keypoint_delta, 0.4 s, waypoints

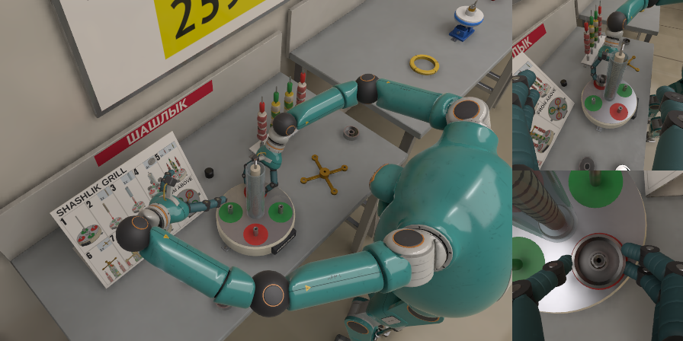R 3 1238 865, -36 86 -36, -71 -1 70, 50, tips 0 -34 145, 12 33 146, -12 33 147. L -149 927 637, 40 47 79, 89 0 -45, 126, tips 0 75 145, 12 -74 147, -12 -74 147. Base. Camera 1334, 0 80 60, 100 0 0

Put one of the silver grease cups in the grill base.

R500510500489500510510500489t500513497i500489498m500489498 L500500500 B500500500
